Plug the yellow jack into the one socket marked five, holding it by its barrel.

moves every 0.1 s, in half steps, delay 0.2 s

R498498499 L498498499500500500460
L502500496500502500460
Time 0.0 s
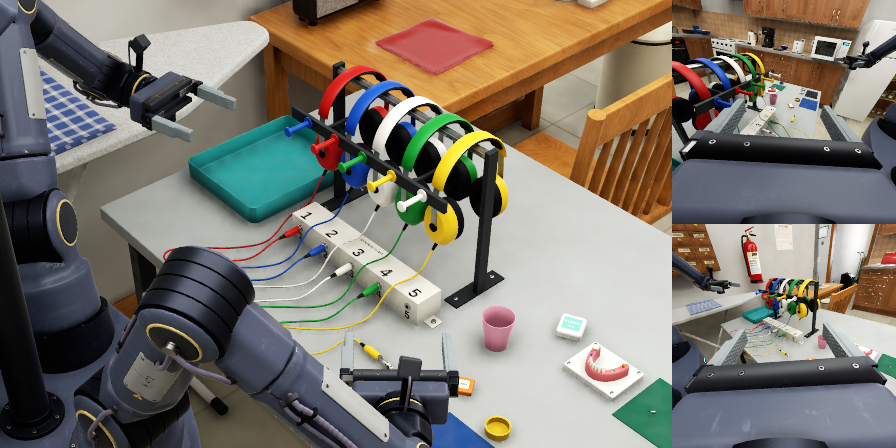C538 R517744507501507600600500499110e465681452 L447747640586507450450496414110e374684624

L507504492501502503460
L520512482503506508500
L536520471505510515500
L551530460507512520460
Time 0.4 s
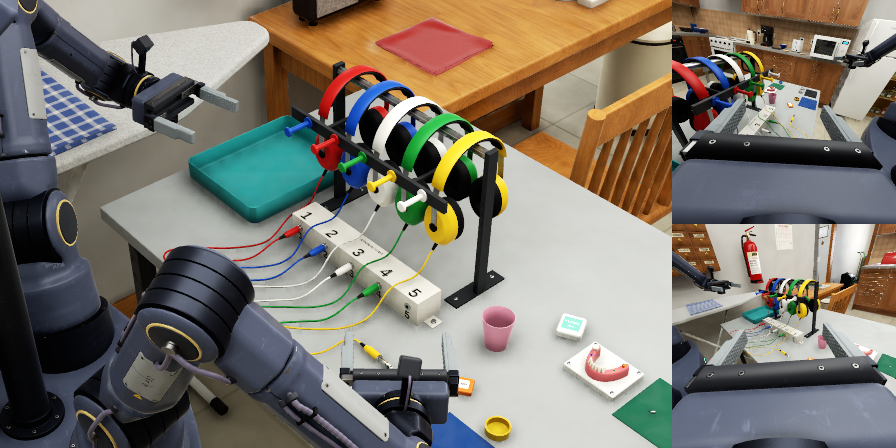C538 R517744507501507600600500499110e465681452 L448748639585509449449495414102e374684624

L562538450512514524460
L568544439514516525500
L570546434514516525500
L569548433515516526500
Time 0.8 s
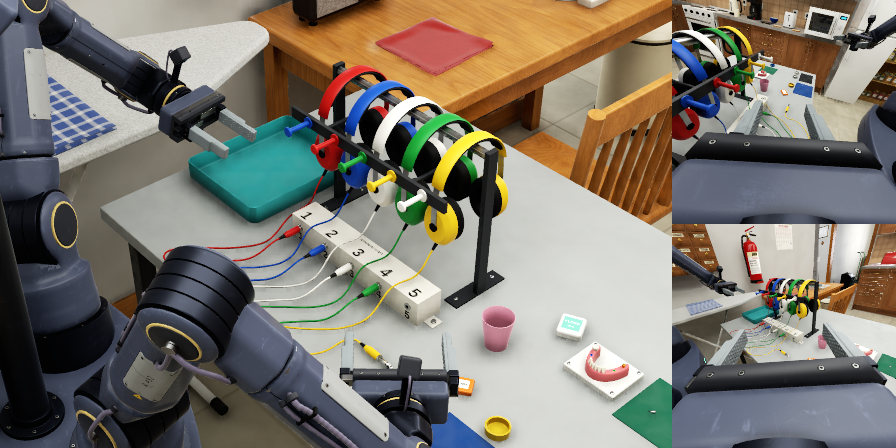C538 R517744507501507600600500499110e465681452 L460755630577525441441492419053e378684624

L570550429518514525500
L567550432517512522500
L566552430517512522500
L564552433519512521500
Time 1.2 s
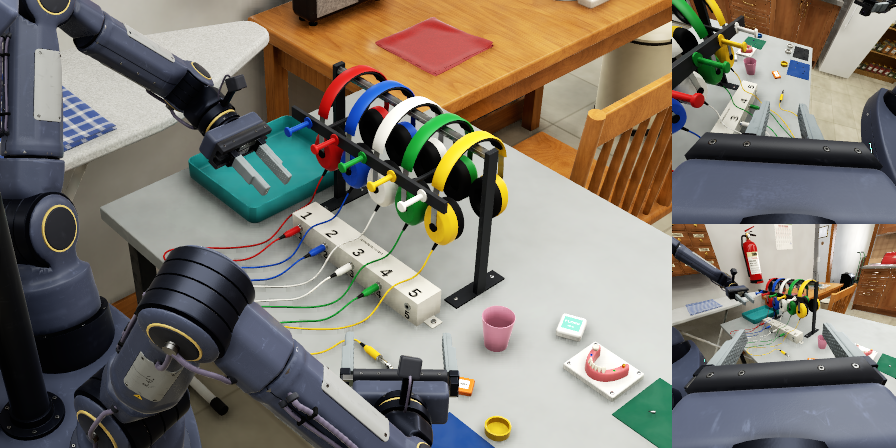C538 R517744507501507600600500499110e465681452 L473764618566542437435490425040e386685626

L562552434520510519500
L560554434521508517500
L560556434521508517500
L559560436521508517500
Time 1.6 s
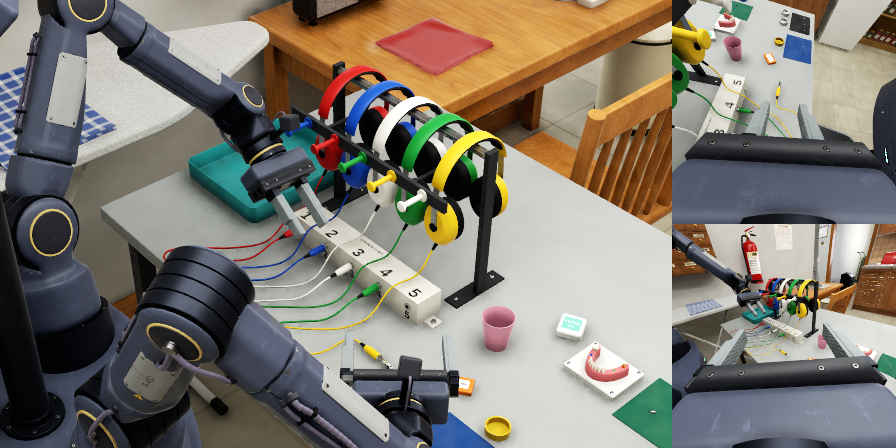C538 R517744507501507600600500499110e464681452 L489777602551561439430489430040e401688627

L556562438522508515500
L550566441524508514500
L546568445525506512500
L539566458525504508500
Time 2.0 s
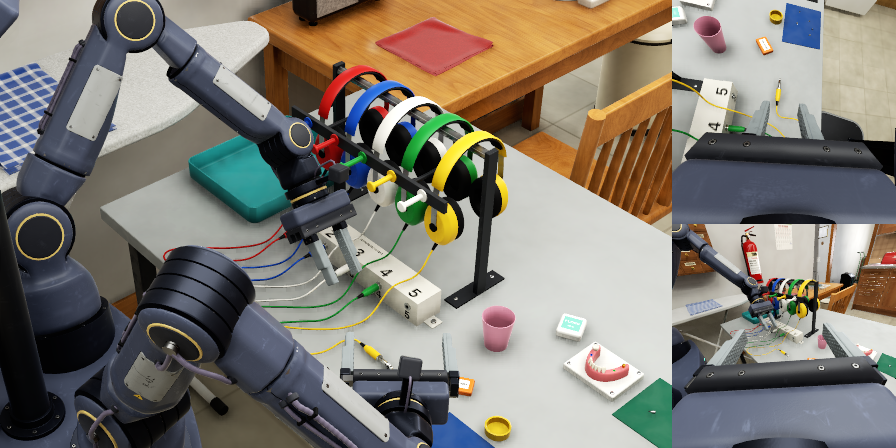C538 R517744507501507600600500499110e464681452 L502791588539576447426491433040e421691621

L527562470522504505500
L515546485516502502500
L505532493511500500500
L501516498507500499500
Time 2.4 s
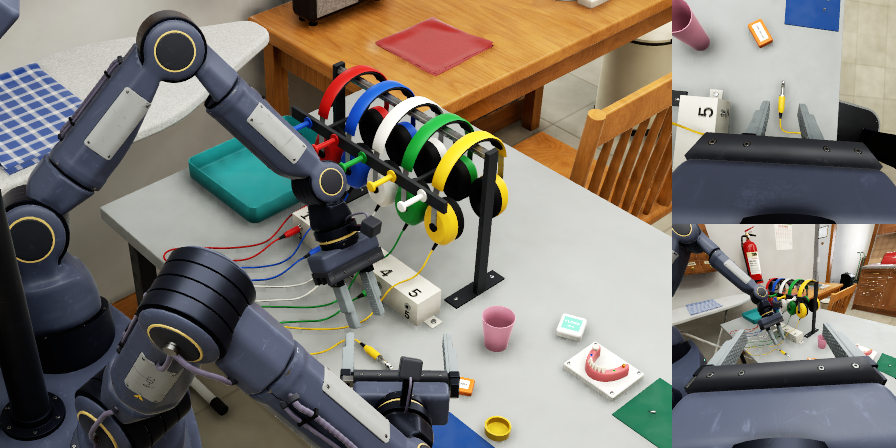C538 R517744507501507600600500499110e464681452 L510805580532586459424497435040e437696609

L497506501
hold
hold
hold
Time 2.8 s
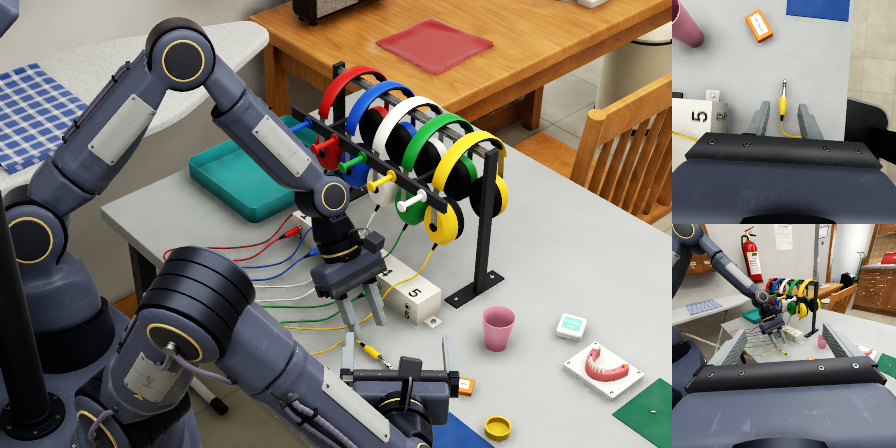C538 R517744507501507600600500499110e464681452 L510808579532587463424500435040e441697606

hold
hold
L497496501
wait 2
L497500501500500500488
L499506497
L502516496
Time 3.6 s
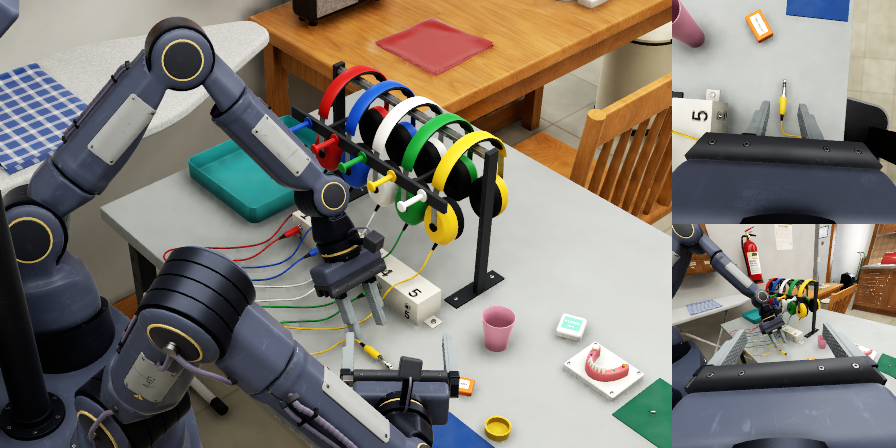C538 R517744507501507600600500499110e465681452 L510808579532587463424500435040e441697606

L505528493
L506534492
L503534493
L502530496
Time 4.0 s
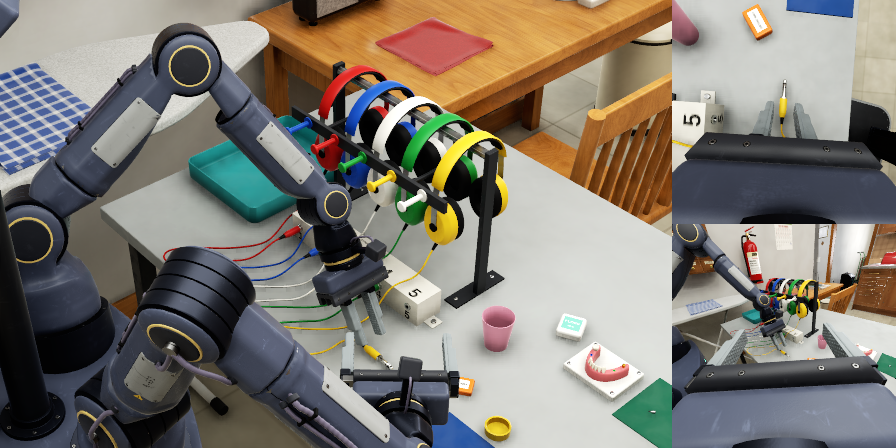C538 R517744507501507600600500499110e464681452 L511812578532587463424500435028e443699606

L501520498
L500510500
hold
L497502501
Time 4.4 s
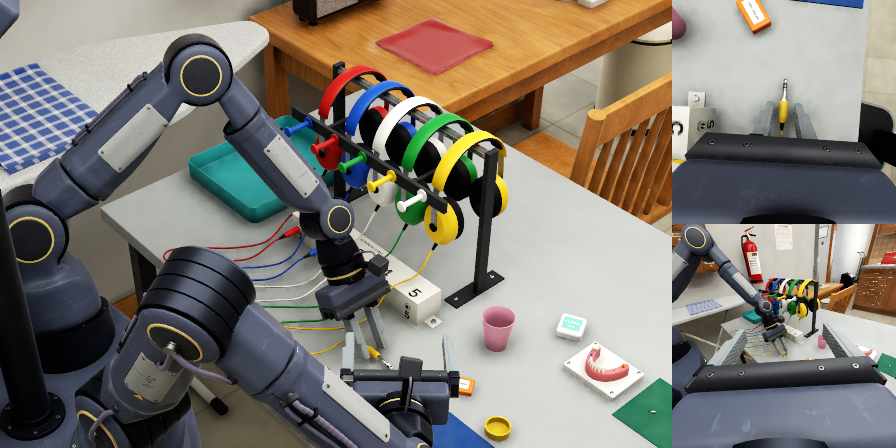C538 R517744507501507600600500499110e464681452 L512818577532587463424500435028e446704607

hold
hold
L497498501500500500472
hold
hold
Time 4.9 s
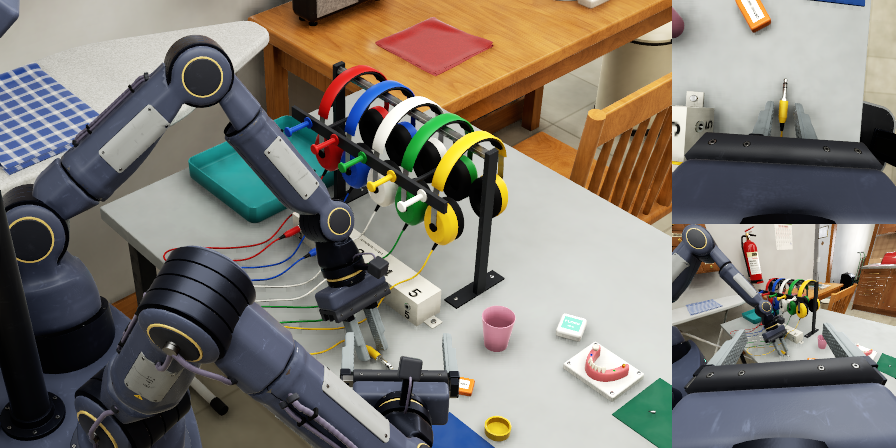C538 R517744507501507600600500499110e464681452 L512818577532587463424500435028e447705607

hold
hold
hold
L498496499
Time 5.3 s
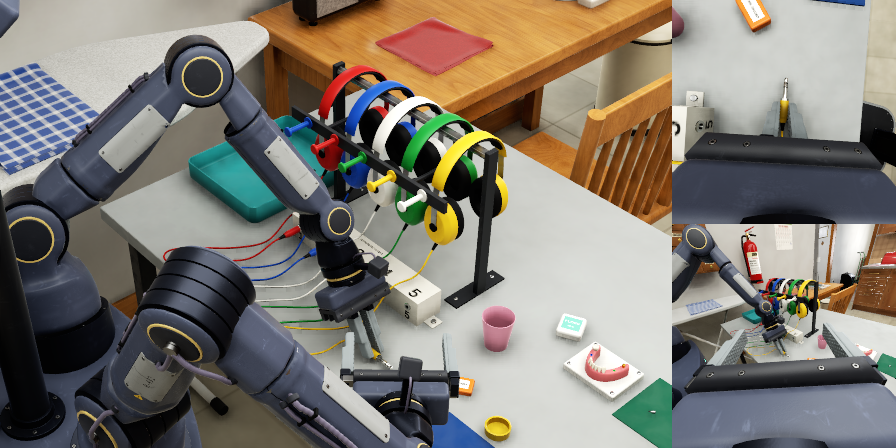C538 R517744507501507600600500499110e464681452 L512818577532587463424500435011e447705607

L498492499498496499500
L497486501498492499500
L498484504496482500500
L498486504496472500500
L498486504494466500500
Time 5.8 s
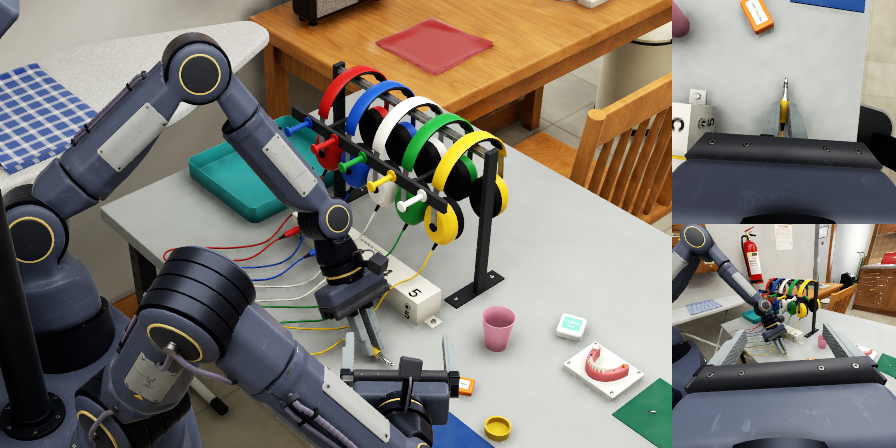C538 R517744507501507600600500499110e464681452 L512817577534587464427500432011e446704607

L498484506494462500500
L499486508493462501500
L499486508493462501500
L499488508494464500500
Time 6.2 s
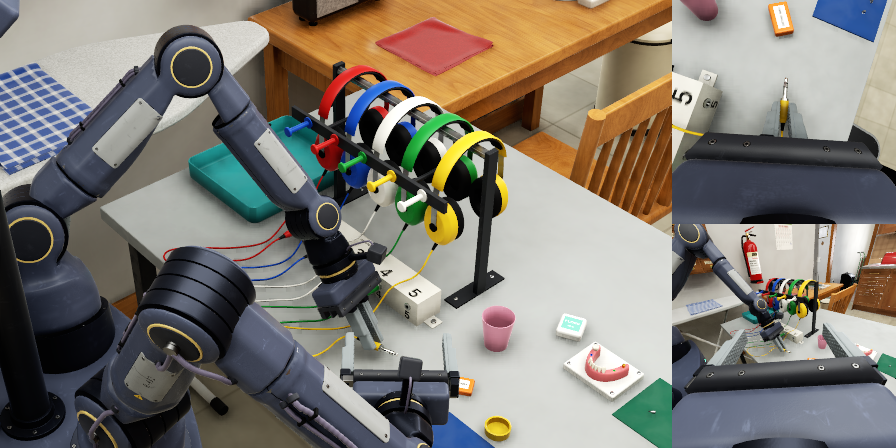C538 R517744507501507600600500499110e464681452 L512814578542585469447496415011e444700606

L500488511494462500500
L499490513494462500500
L498492514493462501500
L498494514493462501500
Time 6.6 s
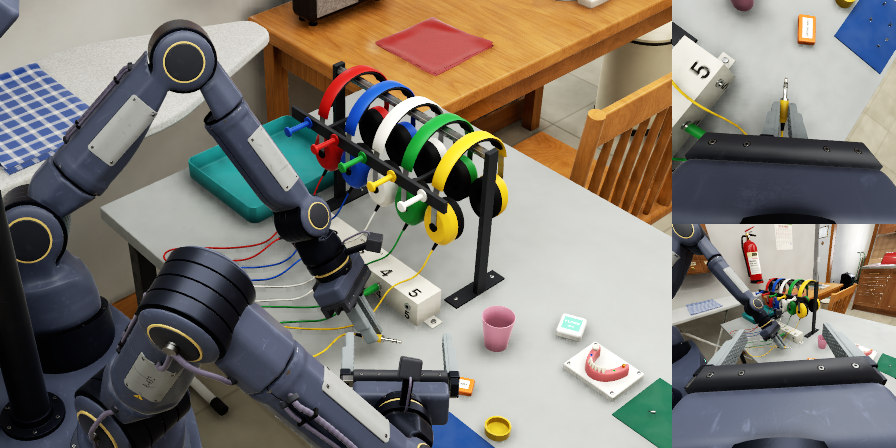C538 R517744507501507600600500499110e465681452 L513812580549584478472491404011e442697605

L500494515494462500500
L500496515494462500500
L500498515494464500500
L500498515492462499500
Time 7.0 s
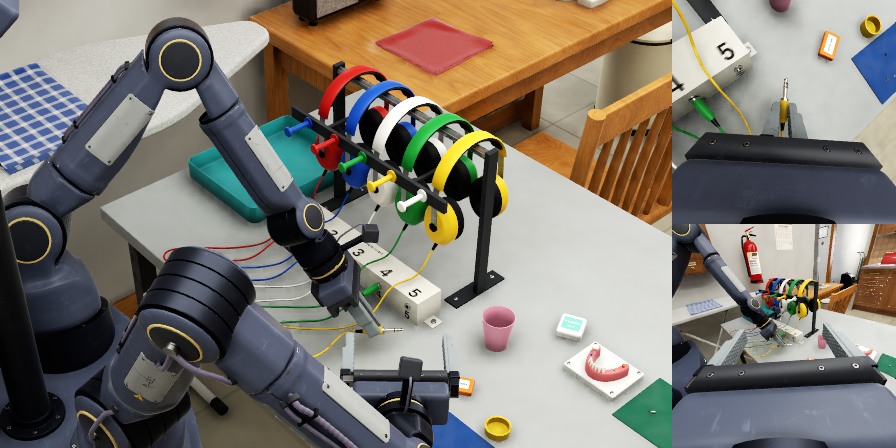C538 R517744507501507600600500499110e465681452 L513811583553584487496486401011e441696604

L500500515491462501500e506500485
L502502516493464501500
L504502512494462500500
L503502514494462500500
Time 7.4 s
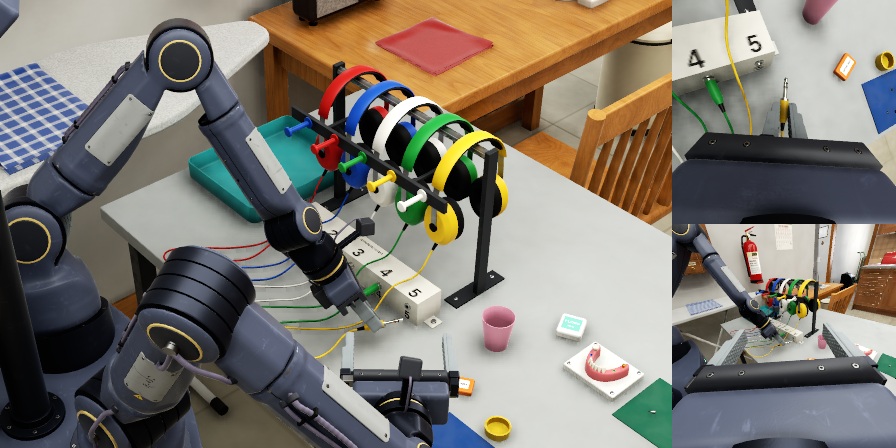C538 R517744507501507600600500499110e464681452 L514811586555583498526480406011e441696603

L503502514493462501500
L504502512493464501500
L503504510496468500500
L503504510498476499500
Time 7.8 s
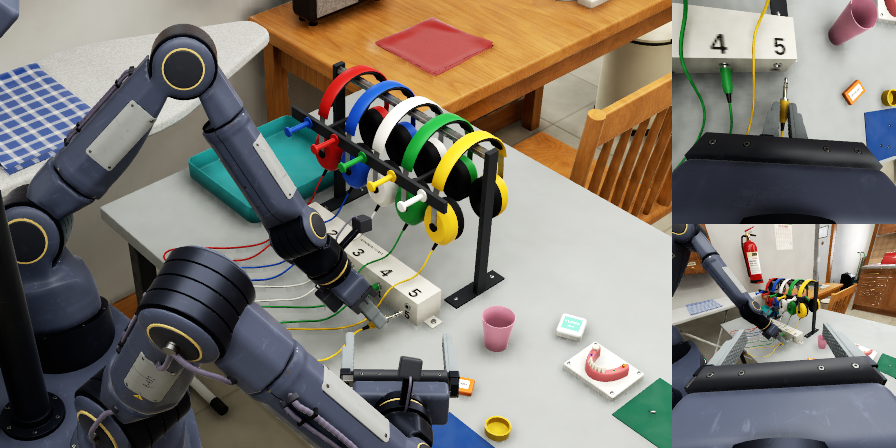C538 R517744507501507600600500499110e464681452 L515811589554584508548476416011e443696598

L502502505498486499500
L501500503
L499498502
hold
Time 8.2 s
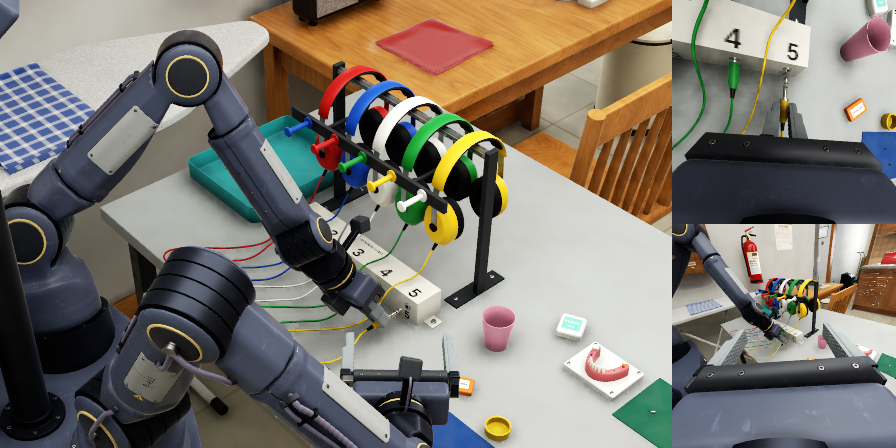C538 R517744507501507600600500499110e464681452 L516812591552584515563474427011e445697595

hold
L501498503
L503498503
L504498506
L506498507
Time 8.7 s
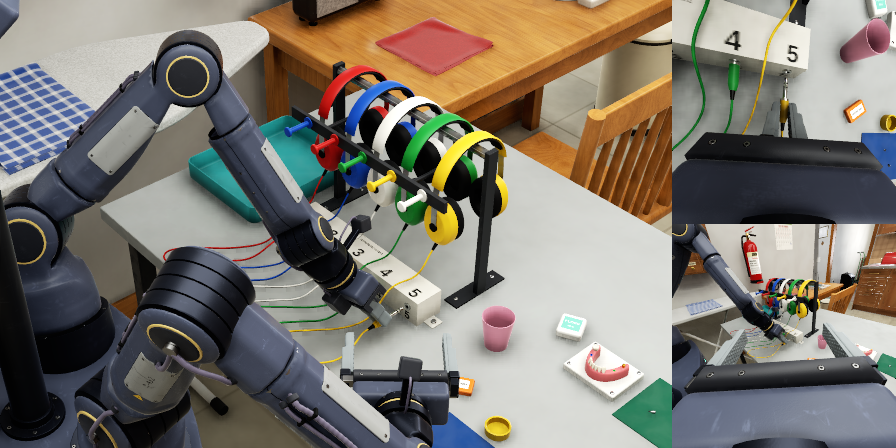C538 R517744507501507600600500499110e464681452 L516812591552584515563474427011e445697595

L508498507
L507500509e505502493
L508500512
L512498513
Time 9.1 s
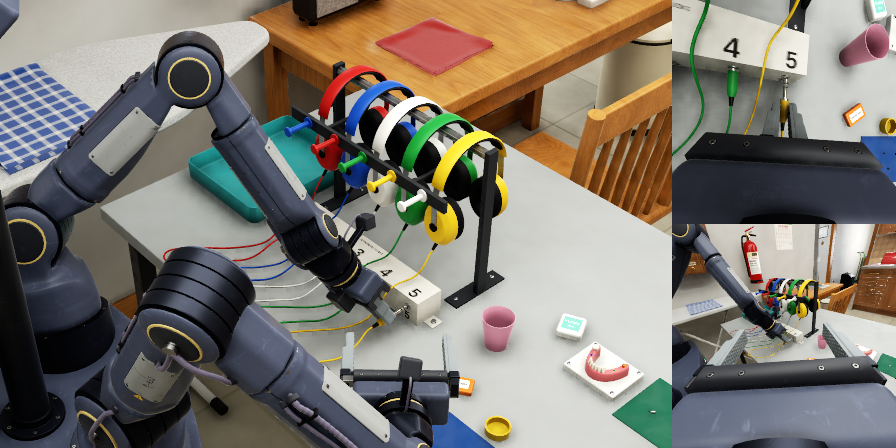C538 R517744507501507600600500499110e464681452 L518812592552584515563474427011e446697595

L514498514
L515498515
L520498519500498500500
L519498521
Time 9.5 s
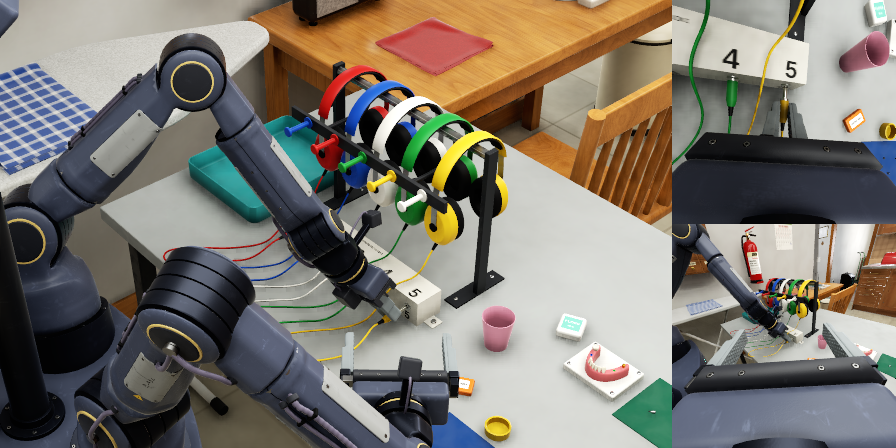C538 R517744507501507600600500499110e465681452 L520812594552584515563474427011e447698594

L521496522
L522496524
L518498518
R497500501 L513496516
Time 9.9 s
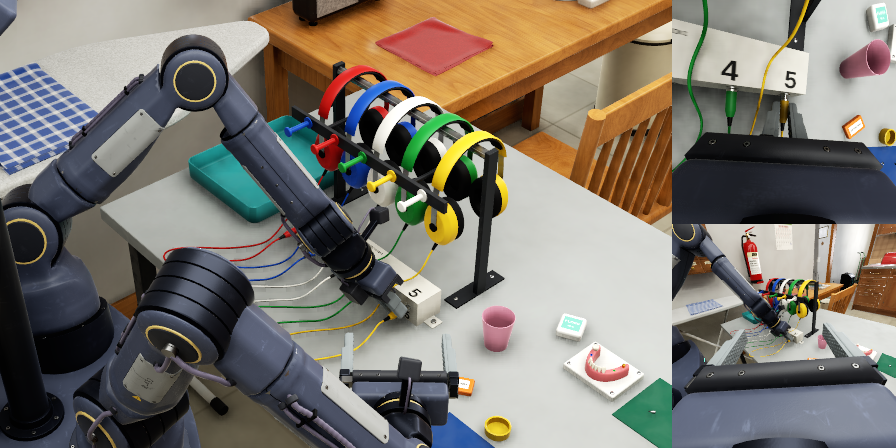C538 R517744507501507600600500499110e465681452 L523813597551585514564474427011e447700597

hold
hold
hold
L505496509
L500496504
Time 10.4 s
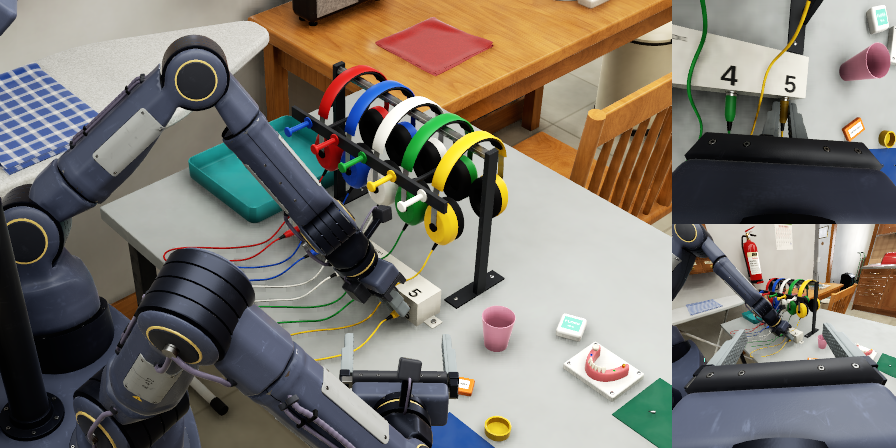C538 R517744507501507600600500499110e465681452 L524813597550585514563474427011e447701599

L497496501
L494496500
hold
hold
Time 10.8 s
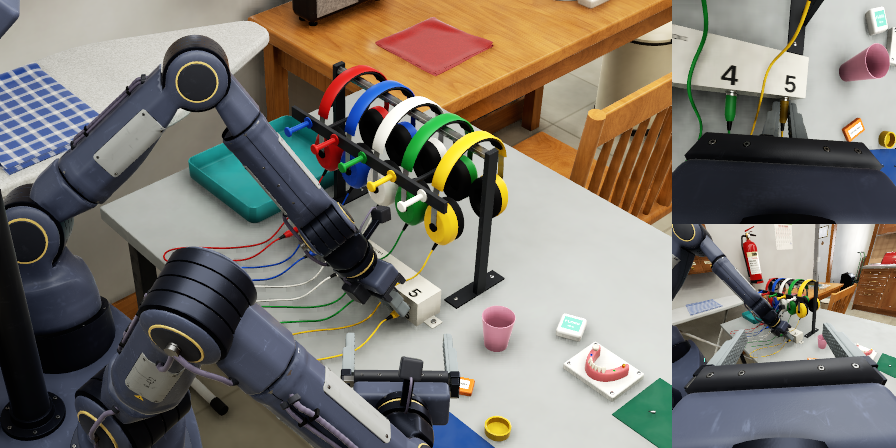C538 R518744507501507600600500499110e465681452 L524813597551585515563474427011e447700597

L494496498500500500514
hold
R497498501
hold
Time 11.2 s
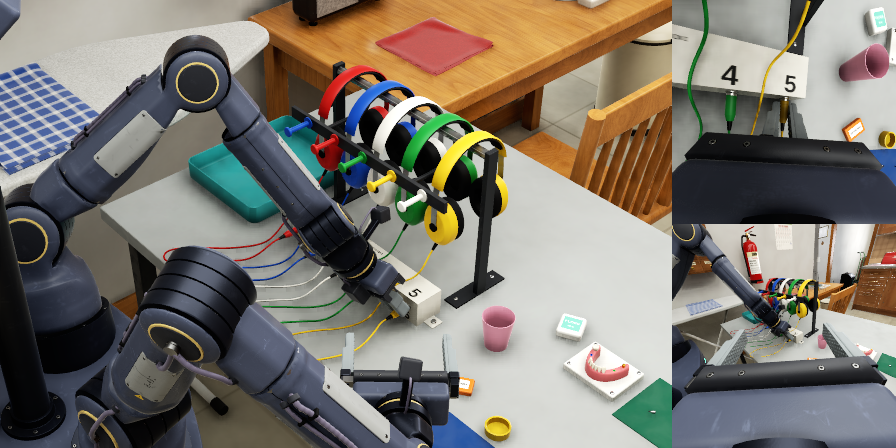C538 R517744507501507600600500499110e465681452 L524813597551584515563474427011e447700596

hold
hold
L496500500
R497498501 L488496493
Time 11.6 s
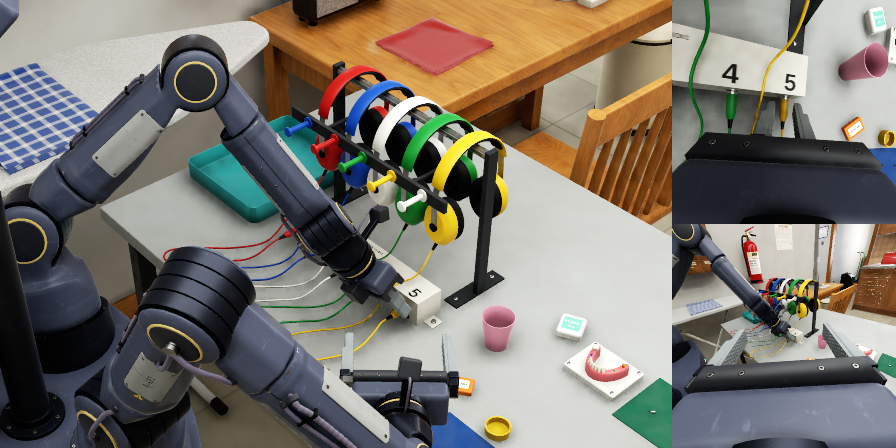C538 R517744507501507600600500499110e465681452 L523812597551584515563474427025e447699596

L475490483
L454476470
L434464460
L428450460
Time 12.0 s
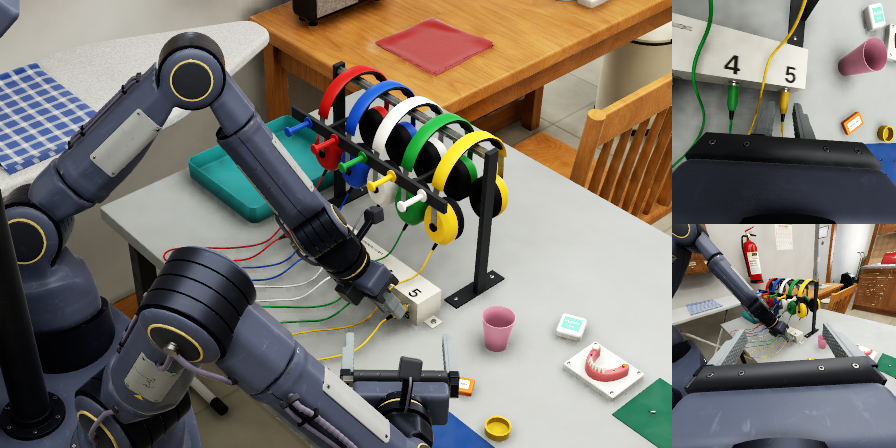C538 R517744507501507600600500499110e465681452 L520811594551584515563474427025e446698595

L433448464
L450456475e454460485
L467472484
L485486494
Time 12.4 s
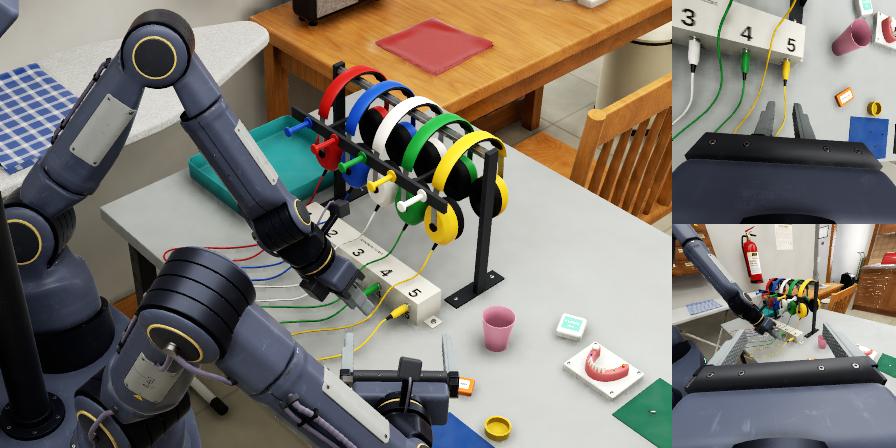C538 R517744507501507600600500499110e465681452 L508802587552584515563474427025e436687592

hold
hold
L497500501
hold
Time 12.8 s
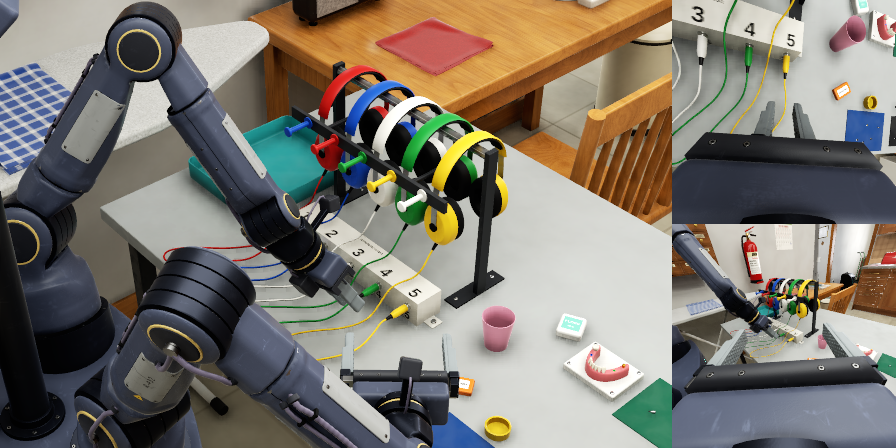C538 R517744507501507600600500499110e465681452 L504798585552584515563474427025e432684590

hold
hold
hold
hold
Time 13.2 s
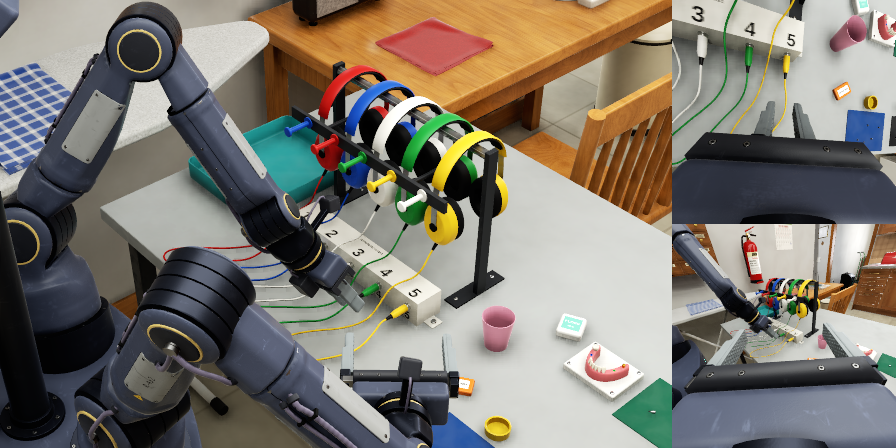C538 R517744507501507600600500499110e465681452 L504798585551584515563474427025e432684590

hold
hold
hold
hold
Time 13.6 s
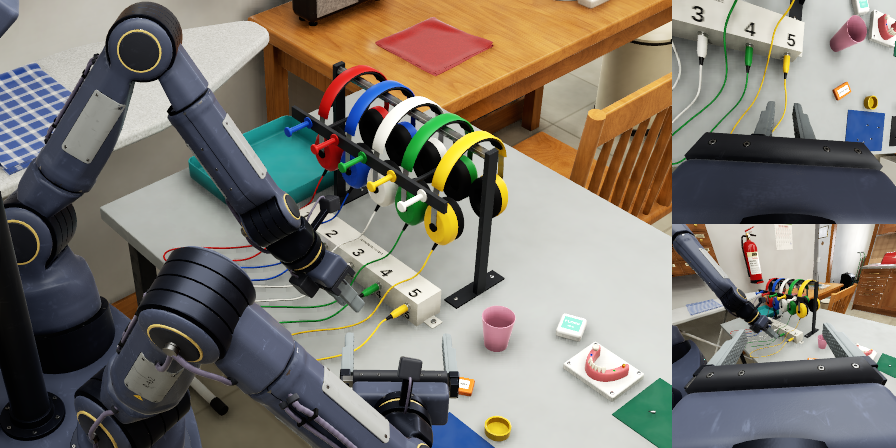C538 R517744507501507600600500499110e465681452 L504798585551584515563474427025e432684590

done
